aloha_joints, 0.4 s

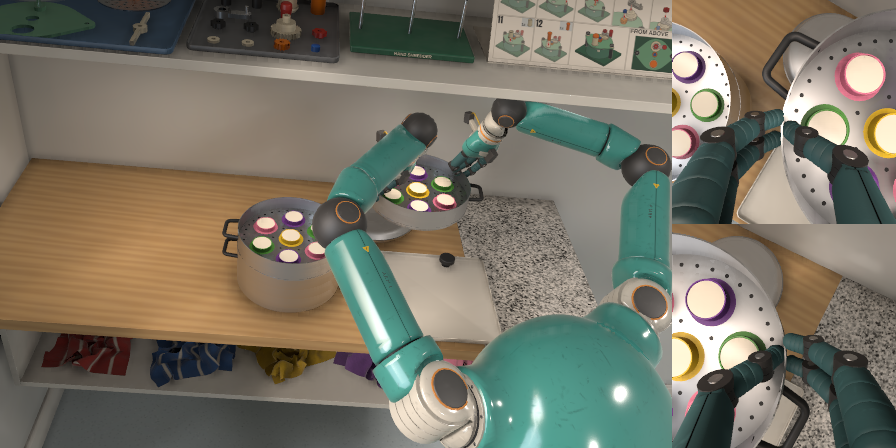R joints 138 76 -92 92 -83 80 -44, 620 -253 220, 42 -1 -91, -1 -100 1, 0, tips 0 -7 145, 12 7 146, -12 6 146. L joints 137 36 -81 71 -90 87 -26, 624 -22 218, 42 -1 -91, -3 -100 0, 0, tips 0 6 145, 12 -7 146, -12 -8 147. Torso joints 390. Base. Camera -383 768 1097, 65 -45 -61, -50 -86 10
[2.385, 0.632, -1.406, 1.244, -1.578, 1.512, -0.461, 0.00, 0.000, 0.006, 0.145, 0.012, -0.007, 0.146, -0.012, -0.008, 0.147, 2.407, 1.319, -1.606, 1.598, -1.455, 1.390, -0.774, 0.00, 0.000, -0.007, 0.145, 0.012, 0.007, 0.146, -0.012, 0.006, 0.146, 0.390, 0.000, 0.000, 0.000]

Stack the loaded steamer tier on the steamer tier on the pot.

[2.387, 0.628, -1.406, 1.241, -1.577, 1.514, -0.459, 0.00, 0.000, -0.005, 0.140, 0.012, 0.002, 0.143, -0.012, 0.005, 0.141, 2.407, 1.322, -1.605, 1.599, -1.454, 1.389, -0.775, 0.00, 0.000, 0.003, 0.139, 0.012, -0.002, 0.142, -0.012, -0.002, 0.143, 0.390, -0.009, 0.053, 0.000]
